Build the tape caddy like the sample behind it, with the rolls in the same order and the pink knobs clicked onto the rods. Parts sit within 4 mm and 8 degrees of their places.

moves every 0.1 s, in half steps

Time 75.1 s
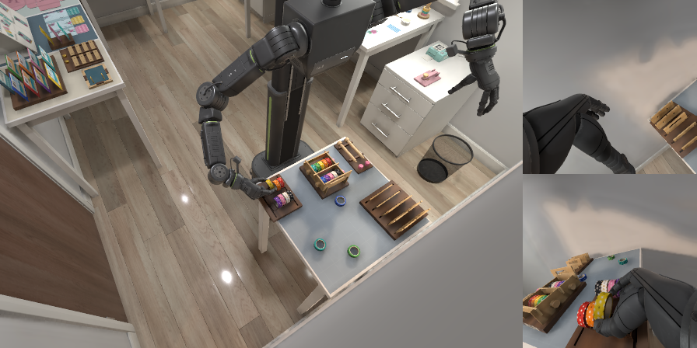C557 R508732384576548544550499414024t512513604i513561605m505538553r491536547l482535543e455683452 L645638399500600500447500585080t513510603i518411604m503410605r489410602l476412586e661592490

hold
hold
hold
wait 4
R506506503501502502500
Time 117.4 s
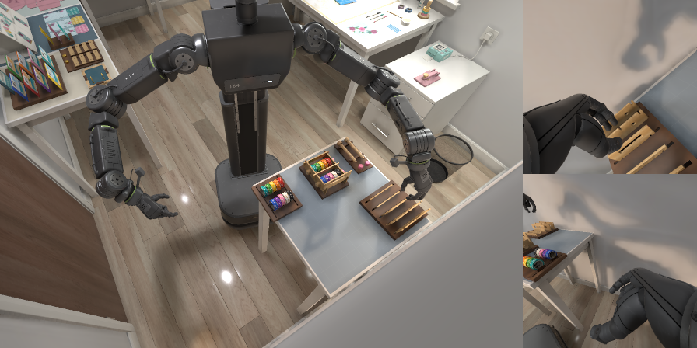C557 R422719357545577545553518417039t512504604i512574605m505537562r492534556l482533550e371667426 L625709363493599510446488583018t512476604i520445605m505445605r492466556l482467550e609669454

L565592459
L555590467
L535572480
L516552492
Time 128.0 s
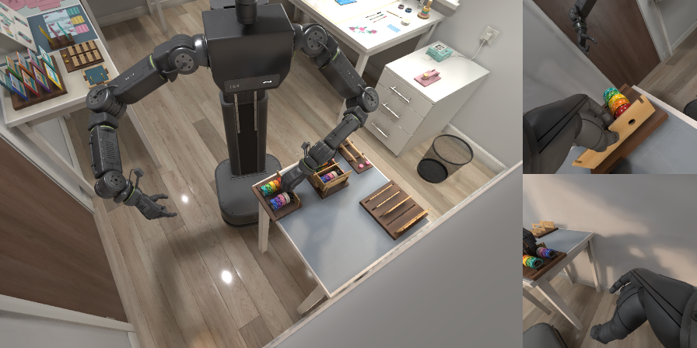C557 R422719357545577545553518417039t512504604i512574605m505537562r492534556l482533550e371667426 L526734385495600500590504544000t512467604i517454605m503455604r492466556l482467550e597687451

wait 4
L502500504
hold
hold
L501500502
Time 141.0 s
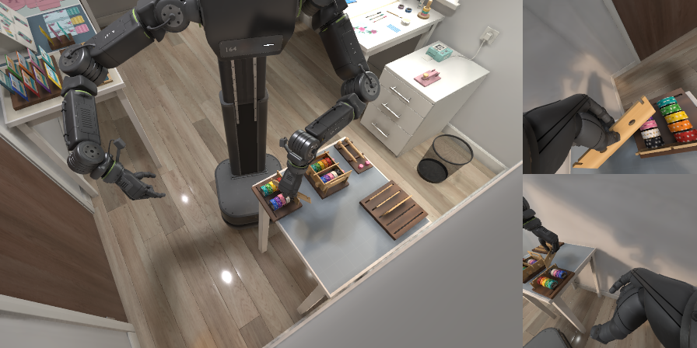C557 R422684357545577545553518417039t512504604i512574605m505537562r492534556l482533550e371631426 L521708366525595518561470573000t513468604i517456605m504456604r492466556l482467550e578654428

L372578522510558497500
L392578518508548498500
L417572514504534498500
L451558510502520499500
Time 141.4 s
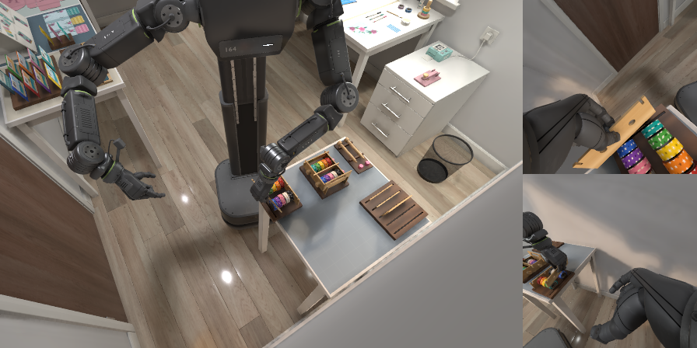C557 R421685357545577545553518417039t512504604i512574605m505537562r492534556l482533550e371631426 L502721369532594514579465550000t513468604i517456605m504456604r492466556l482467550e561657422

L477544508
L494526505
hold
hold
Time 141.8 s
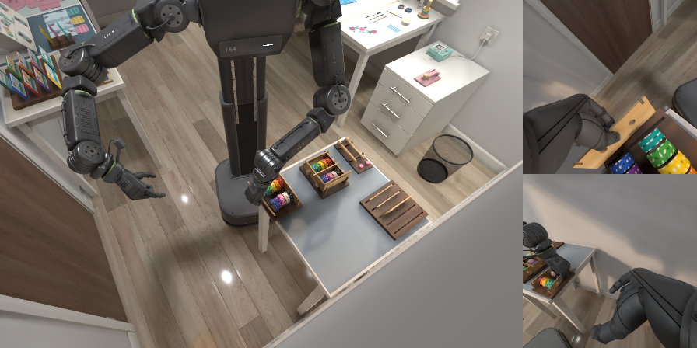C557 R422684357545577545553518417039t512504604i512574605m505537562r492534556l482533550e371631426 L499727370533594513581465547000t513468604i517456605m504456604r492466556l482467550e557659422

hold
hold
hold
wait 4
L506504503504508500500
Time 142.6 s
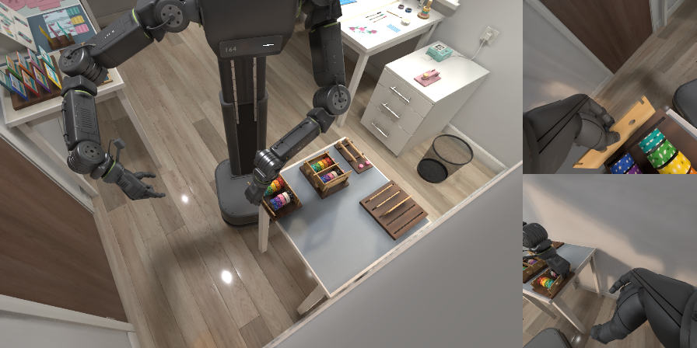C557 R422684357545577545553518417039t512504604i512574605m505537562r492534556l482533550e371631426 L499727370532594513581465547000t513468604i517456605m504456604r492466556l482467550e557659422

L512510505509514500500
L514514509509514500500
L514514509
L511512508
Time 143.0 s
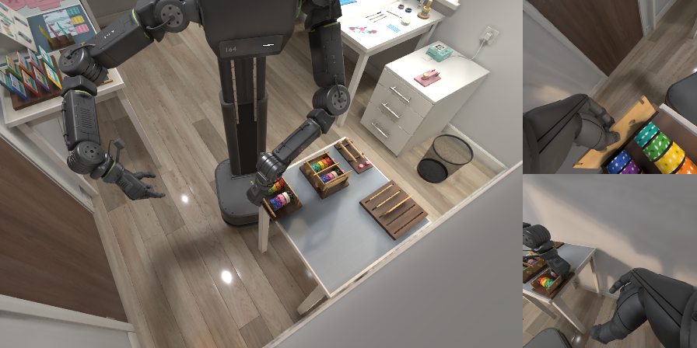C557 R422684357545577545553518417039t512504604i512574605m505537562r492534556l482533550e371631426 L501729370533593515584463540000t513468604i517456605m504456604r492466556l482467550e557658422

L507512505
L505510504
L500510504
L499506507
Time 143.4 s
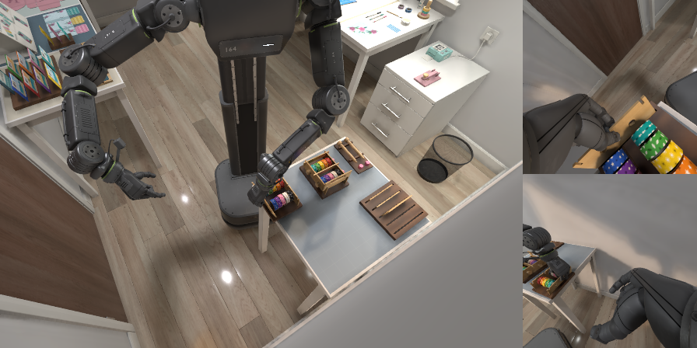C557 R422684357545577545553518417039t512504604i512574605m505537562r492534556l482533550e371631426 L501731371533593515584463540000t513468604i517456605m504456604r492466556l482467550e556659422

L497504508503500501500
L501502506504498503500
L504502503506498503500
L506502499506498503500
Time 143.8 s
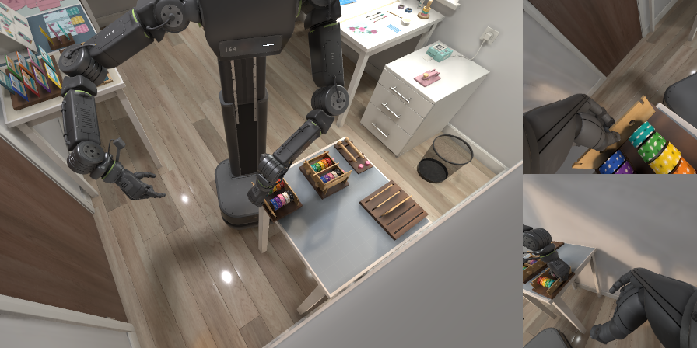C557 R422684357545577545553518417039t512504604i512574605m505537562r492534556l482533550e371631426 L501732372532593518584463540000t513468604i517456605m504457604r492466556l482467550e556659422

L504502498
L502502499503498501500
L500500500499498503500
L506498503492500515500
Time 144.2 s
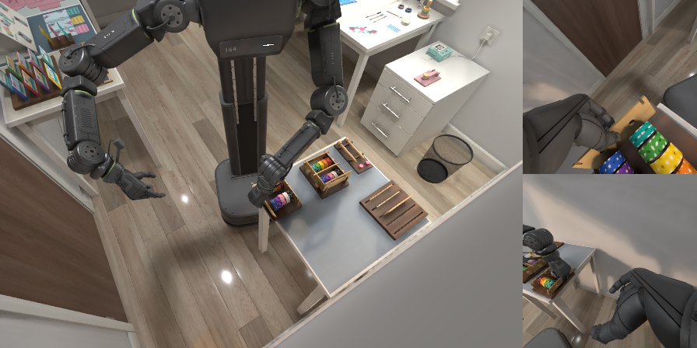C557 R422684357545577545553518417039t512504604i512574605m505537562r492534556l482533550e371631426 L501733371531593520584464540000t513468604i517456605m504457604r492466556l482467550e555659422

L514496509485500528500
L523496513478500536500e569514545
L524498515477500539500
L523500513479500533500
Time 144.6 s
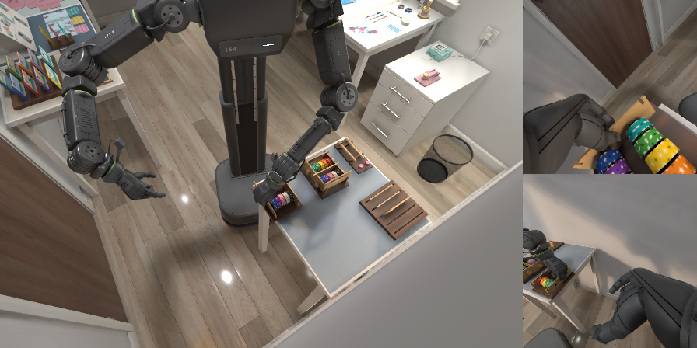C557 R422684357545577545553518417039t512504604i512574605m505537562r492534556l482533550e371631426 L504732372511599508589486542000t513468604i517456605m504457604r492466556l482467550e565661429

L516502510484500526500
L511506508490500516500
L505506504
hold
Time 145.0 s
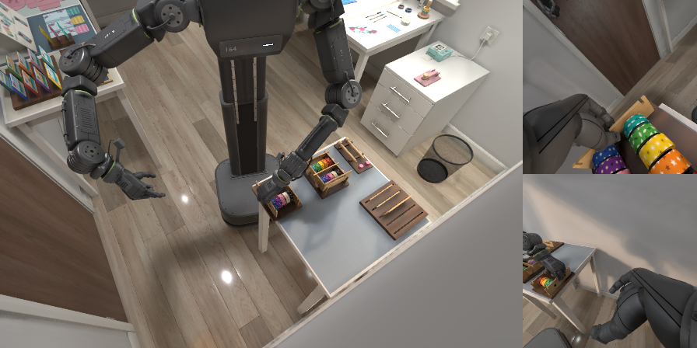C557 R421684357545577545553518417039t512504604i512574605m505537562r492534556l482533550e371631426 L505733373502600503590497543000t513468604i517456605m504457604r492466556l482467550e569663434

L502502504
hold
hold
hold
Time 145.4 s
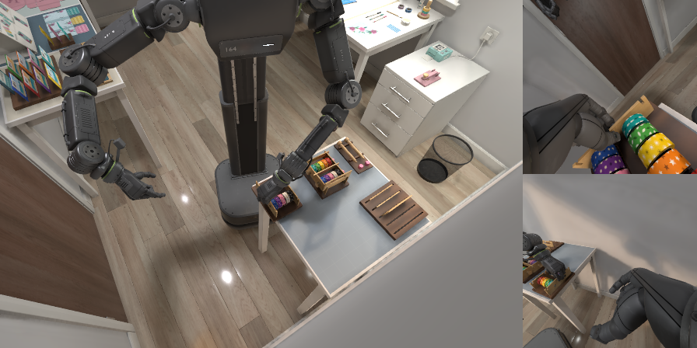C557 R422684357545577545553518417039t512504604i512574605m505537562r492534556l482533550e371631426 L505734373502600503590497543000t513468604i517456605m504457604r492466556l482467550e569663434

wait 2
Lt499499500i500501500m499500500
Lt499500500i500501500m500501500
L503498501t500501500i500499500m500499500
L503496501t500501500i500498500m500499500
L503478501t500501500i500497500m500498500
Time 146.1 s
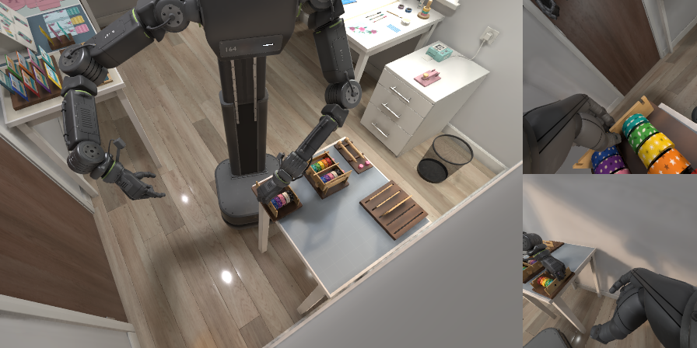C557 R422684357545577545553518417039t512504604i512574605m505537562r492534556l482533550e371631426 L505734373502600503590497543003t513470605i517454605m504455604r492466556l482467550e569663434

L501456502498496501500t500502500i499497500m500497500
L505430502500484500500t500506499i500494500m500492500
L514412502502468499500i502494500m501493500
L530406500504448500500t500504500m501494501
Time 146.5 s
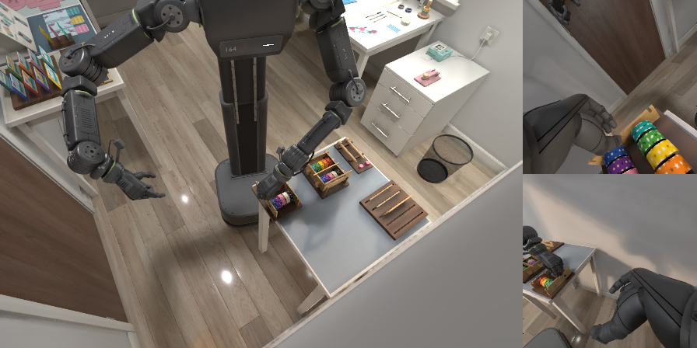C557 R422684357545577545553518417039t512504604i512574605m505537562r492534556l482533550e371631426 L506724373502600503587497550014t513475604i517448605m504448604r492466556l482467550e574661435

L545408499506432499500
L560420498506422499500i501499500
L571432497505418497500
L580444497505416497500
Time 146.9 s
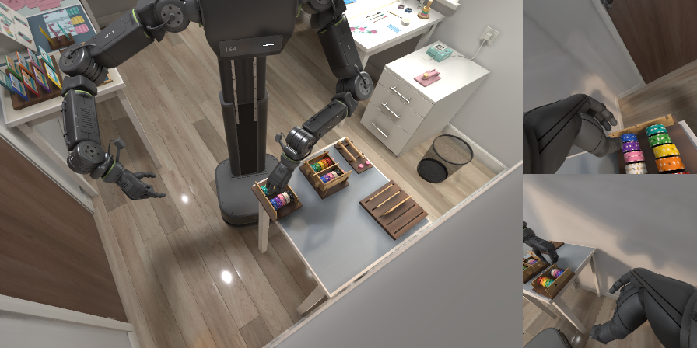C557 R422684357545577545553518417039t512504604i512574605m505537562r492534556l482533550e371631426 L514710372501600507559494580018t513476605i519446605m505446605r492466556l482467550e580661442

L586454496505416497500
L595464496507416496500
L602470496507416496500
L611476496507416496500e519496519
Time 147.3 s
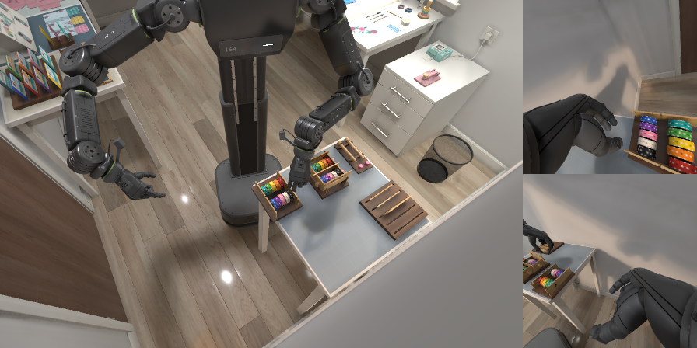C557 R422684357545577545553518417039t512504604i512574605m505537562r492534556l482533550e371631426 L529703371498599511515490598018t513476605i519446605m505446605r492466556l482467550e583662447

L620482496507418496500e536478508
L632486494507420496500e556452495
L645492492507422496500e571432490
L655498491505432497500e580414490
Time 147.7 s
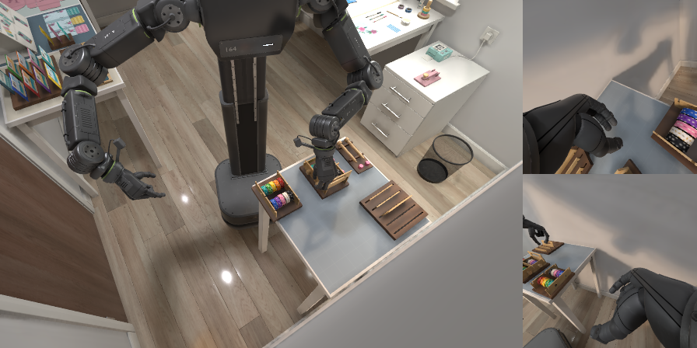C557 R422684357545577545553518417039t512504604i512574605m505537562r492534556l482533550e371631426 L550700370494599513468486594018t513476605i519446605m505446605r492466556l482467550e591656448

L661504492504446498500e580410497
L665510492502466499500e567420512
L666516494e553438524
L664522493e535462529
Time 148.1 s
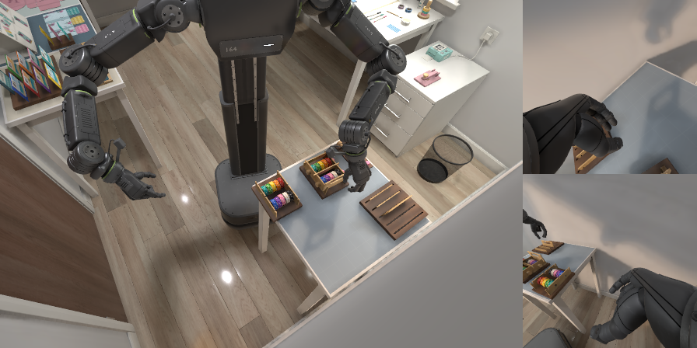C557 R422684357545577545553518417039t512504604i512574605m505537562r492534556l482533550e371631426 L577702368491599513447485583018t513476605i519446605m505446605r492466556l482467550e603642449

L662528494e522478525
L659536493
L656544493
L654554492499500498500
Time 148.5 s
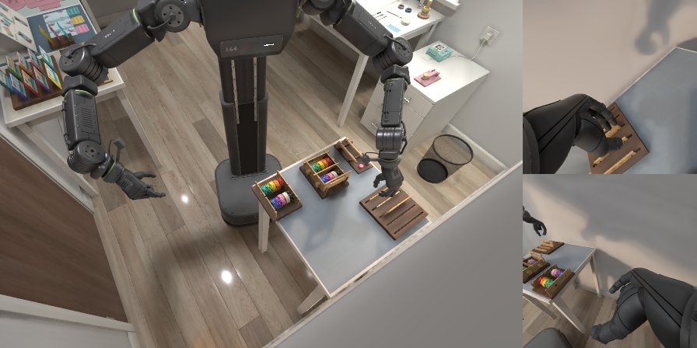C557 R422684357545577545553518417039t512504604i512574605m505537562r492534556l482533550e371631426 L604708366491599513446484583018t513476605i519446605m505446605r492466556l482467550e606639452

L646564494
L623572494
L596576497
L556568500
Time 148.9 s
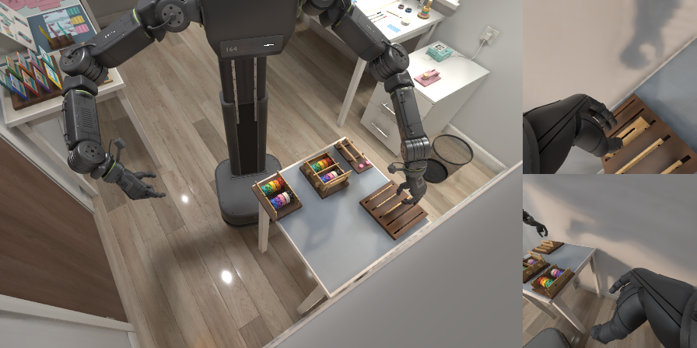C557 R422684357545577545553518417039t512504604i512574605m505537562r492534556l482533550e371631426 L626719365490599513446484583018t513476605i519446605m505446605r492466556l482467550e602642446

L525552500
L505532502
hold
hold
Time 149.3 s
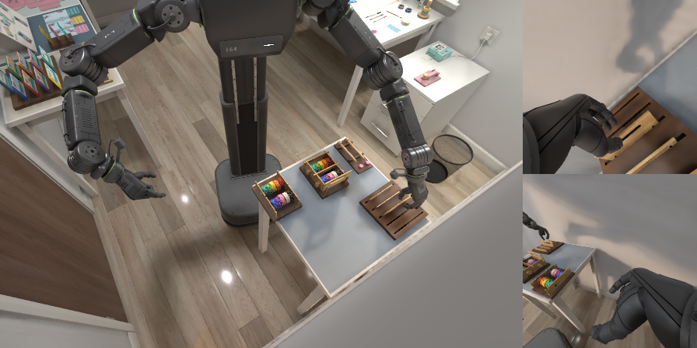C557 R422684357545577545553518417039t512504604i512574605m505537562r492534556l482533550e371631426 L630726365491599513446485583018t513476605i519446605m505446605r492466556l482467550e597645441

hold
hold
hold
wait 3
L497510504
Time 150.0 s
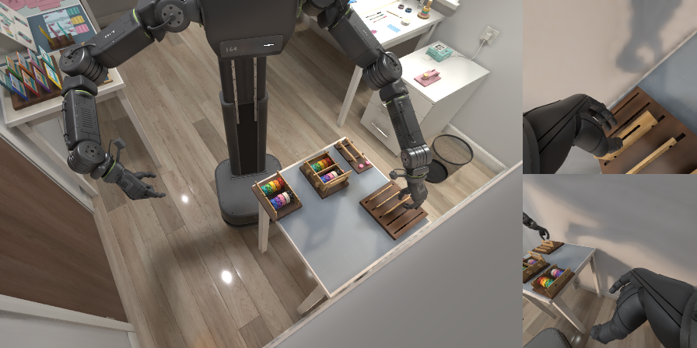C557 R422684357545577545553518417039t512504604i512574605m505537562r492534556l482533550e371631426 L630726365491599513446485583018t513476605i519446605m505446605r492466556l482467550e597645441

L496520505
L496526505
L497524506
L497516504
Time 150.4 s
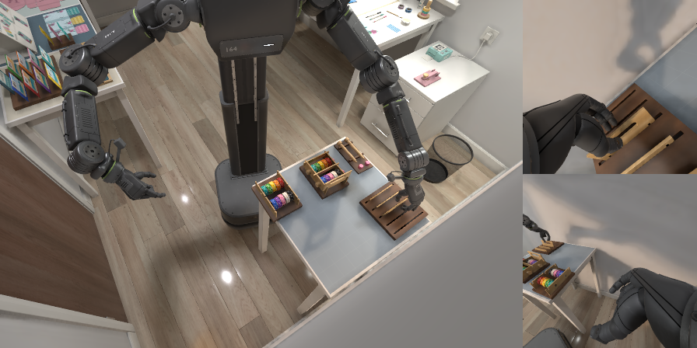C557 R422684357545577545553518417039t512504604i512574605m505537562r492534556l482533550e371631426 L629731365491599512446485583018t513476605i519446605m505446605r492466556l482467550e595647439

hold
hold
hold
Lt500493500i498504500m498504501
Lt501491499i499504500
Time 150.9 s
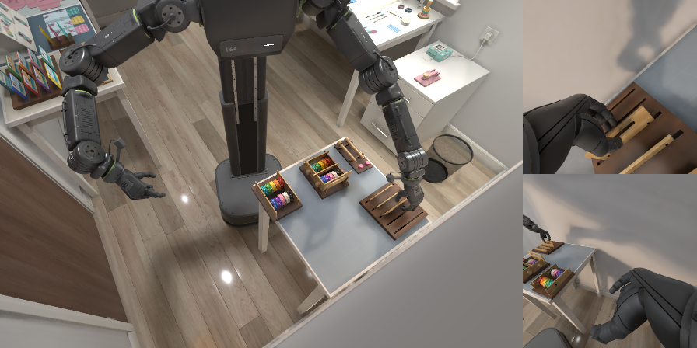C557 R422684357545577545553518417039t512504604i512574605m505537562r492534556l482533550e371631426 L629731365491599513446485583016t513475605i519447605m505446606r492466556l482467550e594647438

Lt501490499i499504500m499505499
Li500504500m500507498
Lt500495500i500504500m500506498
Lt500493499i500504500
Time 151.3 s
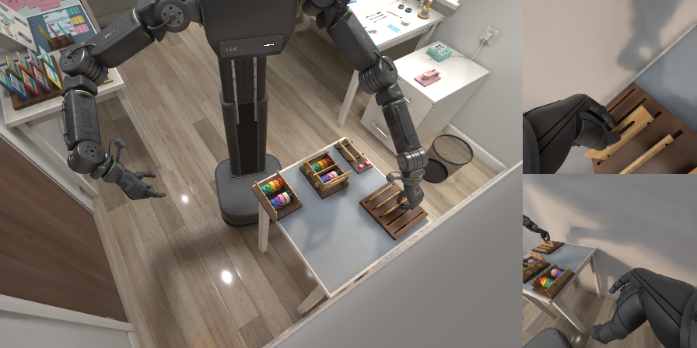C557 R422684357545577545553518417039t512504604i512574605m505537562r492534556l482533550e371631426 L629731365491599513446485583002t513468605i518452605m503454605r492466556l482467550e594647438

Lt500491498i499504499m500504499
Lt500490497i499504499m500506498
Lt499492497i499506498
Lt499494498i499507498m501507497
Lt499495498i500508497m501508496
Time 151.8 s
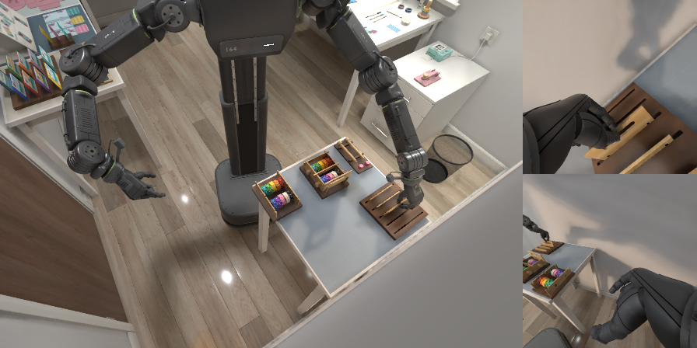C557 R422684357545577545553518417039t512504604i512574605m505537562r492534556l482533550e371631426 L629731365491599513446485583000t512468605i517455605m503455605r492466556l482467550e594647438

Li500508497
hold
hold
L492480502
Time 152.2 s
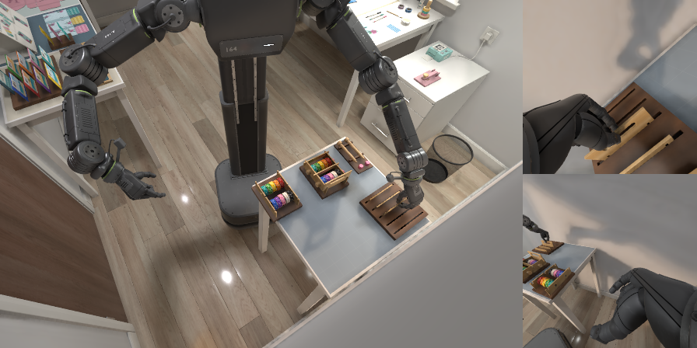C557 R422684357545577545553518417039t512504604i512574605m505537562r492534556l482533550e371631426 L629731365491599513446485583000t512470605i518458604m503458604r492466556l482467550e594647438

L478464498497500499500
L439456500493500495500
L396458505489502492500
L361462507484502490500
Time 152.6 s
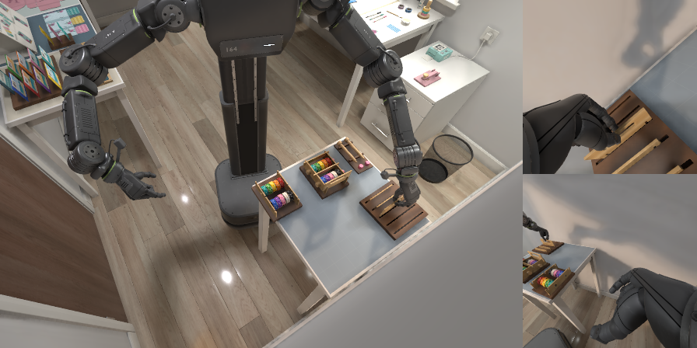C557 R422684357545577545553518417039t512504604i512574605m505537562r492534556l482533550e371631426 L621725365494599510446489583000t512470605i518458604m503458603r492466556l482467550e600646447

L345464507484502490500e510512549
L338466506482502491500e496520531
L335470505485502492500e483530516
L335472505485502492500e469538505
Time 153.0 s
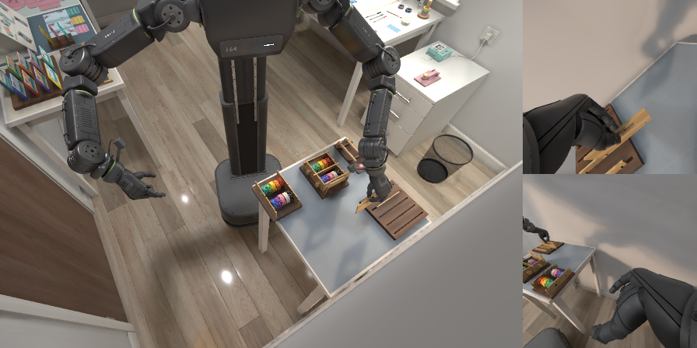C557 R422684357545577545553518417039t512504604i512574605m505537562r492534556l482533550e371631426 L595720365500600500446500584000t512470605i518458604m503458603r492466556l482467550e600649454

L335474505485502492500e457546495
L336476507485502492500e448550487
L336478507485502492500e438554481
L336480507485502492500e428556475
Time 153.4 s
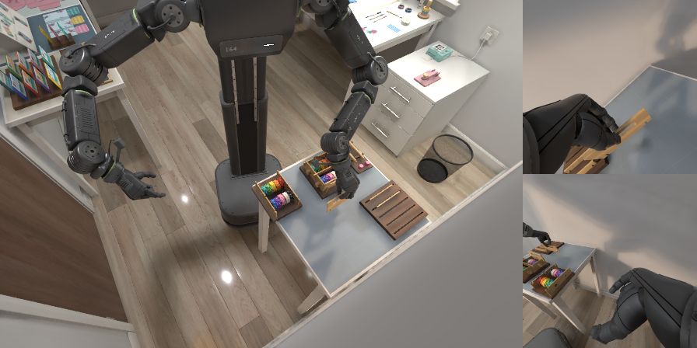C557 R422684357545577545553518417039t512504604i512574605m505537562r492534556l482533550e371631426 L567716366505599492448510585000t512470605i518458604m503458603r492466556l482467550e592657453

L338478506484502490500e416554469
L338480506484502490500e401558475
L338482506485502492500e364576503
L353488507487502493500e349578523
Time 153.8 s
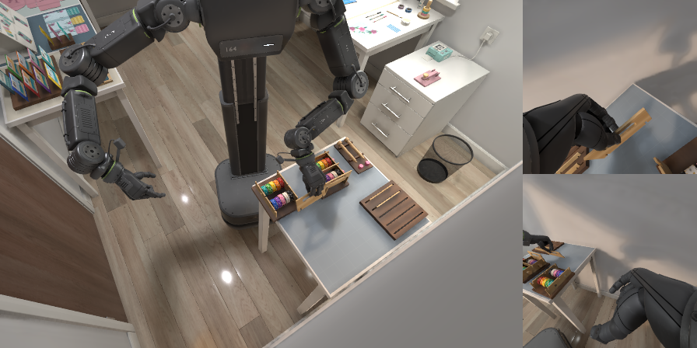C557 R422684357545577545553518417039t512504604i512574605m505537562r492534556l482533550e371631426 L540712366511598482450521584000t512470605i518458604m503458603r492466556l482467550e576667449

L376496509490500494500e357564530
L418506507e398538524
L455516505e437520517
L484516504e470508511
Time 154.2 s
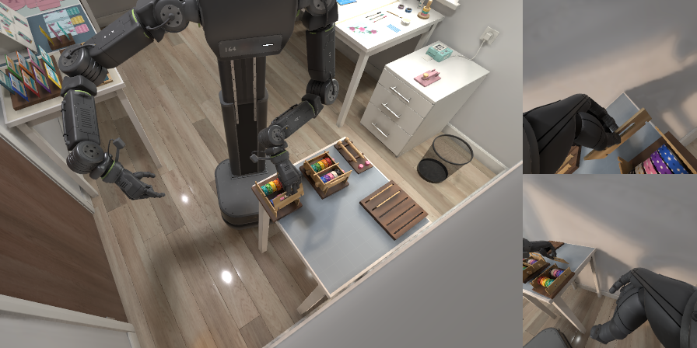C557 R421684357545577545553518417039t512504604i512574605m505537562r492534556l482533550e371631426 L523713366513597478450526583000t512470605i518458604m503458603r492466556l482467550e556676453

hold
hold
hold
hold
hold
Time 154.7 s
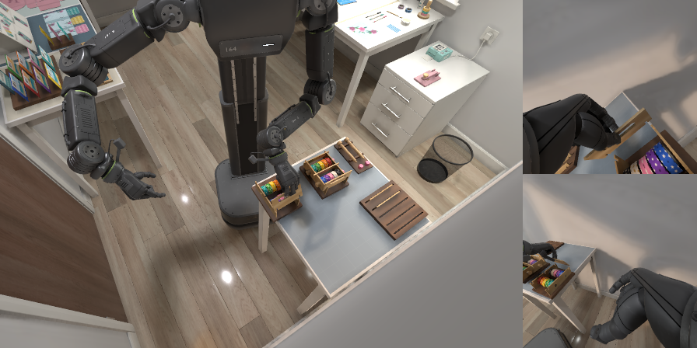C557 R422684357545577545553518417039t512504604i512574605m505537562r492534556l482533550e371631426 L522714367513597478450526583000t512470605i518458604m503458603r492466556l482467550e555676454

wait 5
L503500501
hold
hold
hold
L504502500505502509500
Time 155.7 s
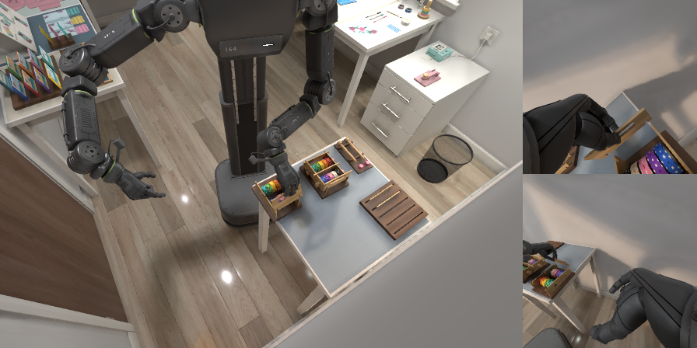C557 R422684357545577545553518417039t512504604i512574605m505537562r492534556l482533550e371631426 L522714366513597478450526583000t512470605i518458604m503458603r492466556l482467550e555676454

L507504496511504517500
L509506495516506521500
L509508495516506521500
L506506499511504517500
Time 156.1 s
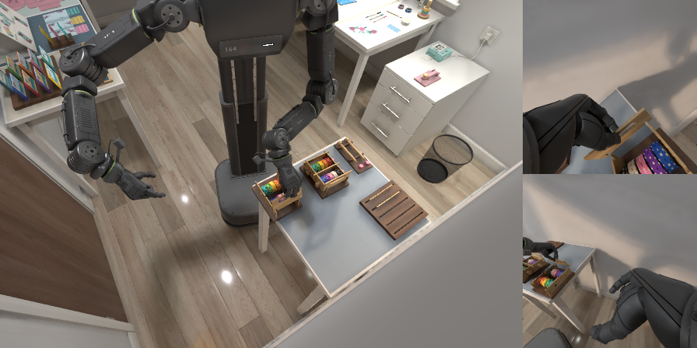C557 R422684357545577545553518417039t512504604i512574605m505537562r492534556l482533550e371631426 L523716366503599485451514586000t512470605i518458604m503458603r492466556l482467550e557675454

hold
hold
L501498502
hold
hold
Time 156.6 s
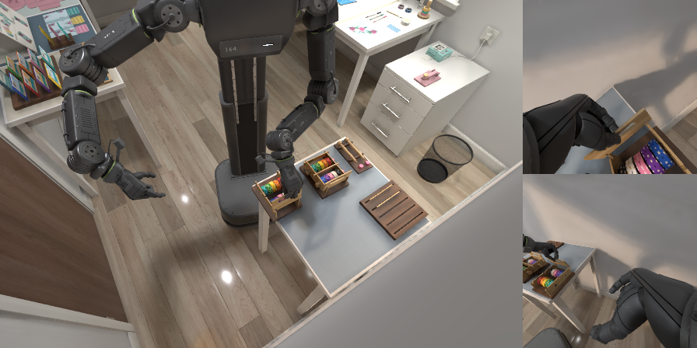C557 R422684357545577545553518417039t512504604i512574605m505537562r492534556l482533550e371631426 L523716365499599488451510586000t512470605i518458604m503458603r492466556l482467550e557675453

hold
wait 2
L503500505
L505502506
L505504506
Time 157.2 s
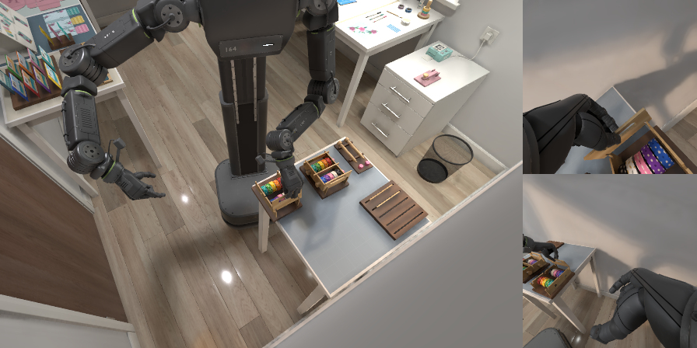C557 R422684357545577545553518417039t512504604i512574605m505537562r492534556l482533550e371631426 L524716366499599488451510586000t512470605i518458604m503458603r492466556l482467550e558675454

hold
L504502503
L504502503
L502502504
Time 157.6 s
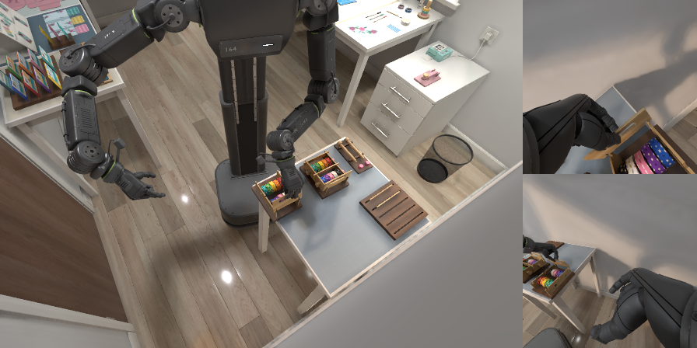C557 R422684357545577545553518417039t512504604i512574605m505537562r492534556l482533550e371631426 L524717366499599488451510586000t512470605i518458604m503458603r492466556l482467550e558675454

L502504504
L498502501
L497502499
L497502499
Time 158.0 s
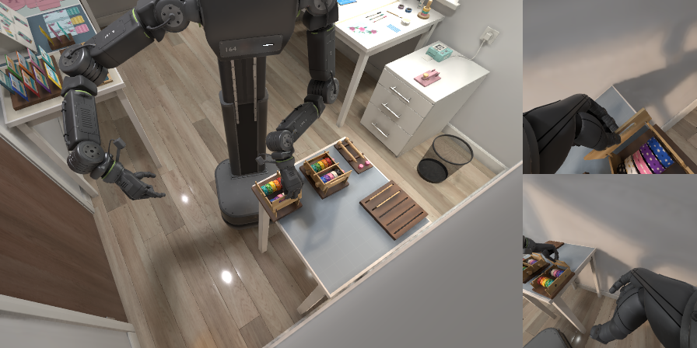C557 R422684357545577545553518417039t512504604i512574605m505537562r492534556l482533550e371631426 L524718366499599488451510586000t512470605i518458604m503458603r492466556l482467550e557675454

hold
L501502502
L501502502
hold
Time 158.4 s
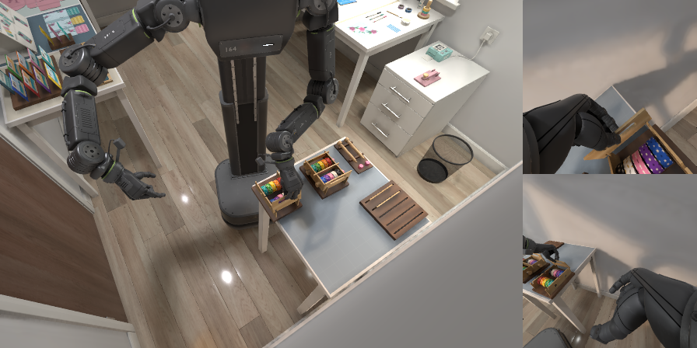C557 R422684357545577545553518417039t512504604i512574605m505537562r492534556l482533550e371631426 L523718366499599488451510586000t512470605i518458604m503458603r492466556l482467550e557675454

L501502502
L501502502
hold
hold
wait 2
